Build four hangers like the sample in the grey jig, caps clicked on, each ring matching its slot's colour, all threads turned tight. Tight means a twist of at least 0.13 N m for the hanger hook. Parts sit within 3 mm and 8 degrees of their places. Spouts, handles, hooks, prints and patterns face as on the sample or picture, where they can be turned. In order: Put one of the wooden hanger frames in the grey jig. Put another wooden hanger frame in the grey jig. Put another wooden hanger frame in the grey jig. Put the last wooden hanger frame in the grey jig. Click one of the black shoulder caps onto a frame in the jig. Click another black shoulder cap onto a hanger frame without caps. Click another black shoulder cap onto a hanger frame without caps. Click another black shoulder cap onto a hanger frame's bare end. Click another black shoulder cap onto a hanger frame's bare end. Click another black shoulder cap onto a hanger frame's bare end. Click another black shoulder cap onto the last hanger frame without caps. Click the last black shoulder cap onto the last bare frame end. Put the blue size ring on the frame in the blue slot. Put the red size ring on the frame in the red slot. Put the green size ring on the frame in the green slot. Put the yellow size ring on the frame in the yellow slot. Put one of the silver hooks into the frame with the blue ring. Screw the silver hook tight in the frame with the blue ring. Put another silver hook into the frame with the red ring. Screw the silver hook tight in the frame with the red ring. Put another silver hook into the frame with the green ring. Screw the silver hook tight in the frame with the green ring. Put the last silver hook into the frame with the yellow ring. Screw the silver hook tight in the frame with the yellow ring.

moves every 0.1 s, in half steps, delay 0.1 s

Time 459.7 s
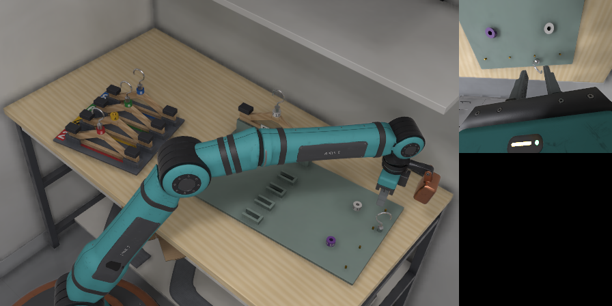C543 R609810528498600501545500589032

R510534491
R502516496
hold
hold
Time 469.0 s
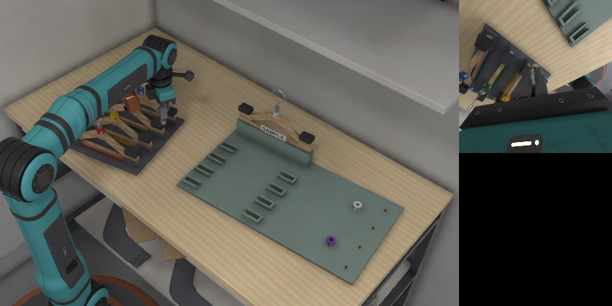C543 R451800604500600500545500411003

R409498540500450500500
R410498541501450501500
R407498541501450501500
R409498542501450501500
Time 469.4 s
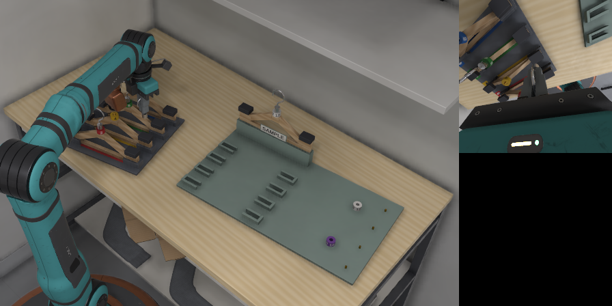C543 R436800611501600500568499427003

R409498542500450500500
R412496540500452500500
R416496536499454501500
R434498528500464503500
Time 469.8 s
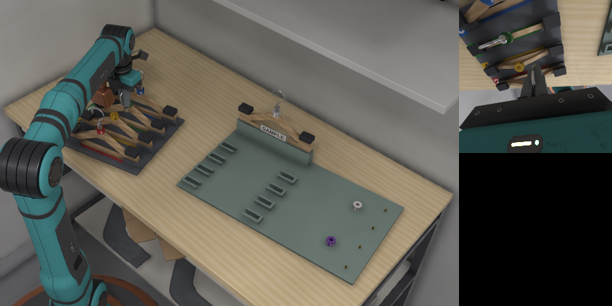C543 R421800618501600500586499449003

R452498519501474501500
R474498510501486501500
hold
R496498501
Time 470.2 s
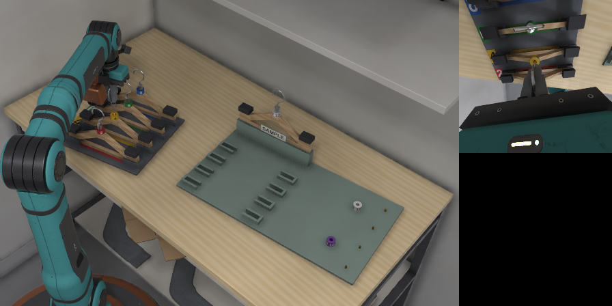C543 R412800622500600500594500465003

R499498499500498500500
hold
hold
hold
